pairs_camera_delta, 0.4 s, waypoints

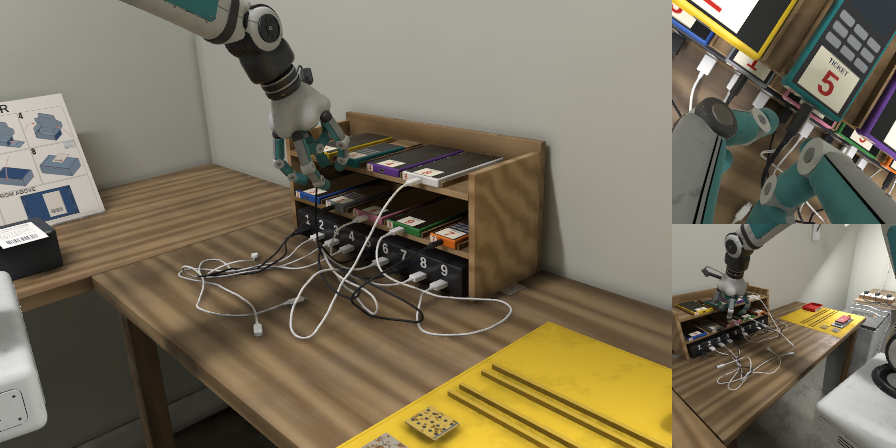R -13 -100 1098, 44 72 54, 40 38 -83, 44, tips 0 -20 147, -20 7 93, 12 17 146, -29 39 146, -46 -15 147. Base. Camera 459, -7 -94 -34

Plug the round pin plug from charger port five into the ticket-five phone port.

position x=+0 y=+0 z=+0 rotation rx=+0.0 ry=+0.0 rz=+0.0 grip=-15 thumb thumb_x=+0 thumb_y=+12 thumb_z=+0 index index_x=+0 index_y=+0 index_z=+0 middle middle_x=-6 middle_y=-9 middle_z=+0 ring ring_x=+0 ring_y=+0 ring_z=+0 little little_x=+0 little_y=+0 little_z=+0
